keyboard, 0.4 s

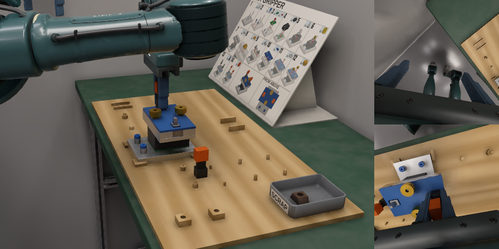R -51 379 994, 0 100 1, -34 0 94, 17. L -365 230 1263, 0 100 0, 82 0 -57, 110. Base. Camera 484, 1 40 92, 100 -1 0

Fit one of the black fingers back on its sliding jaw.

R> r3 x7
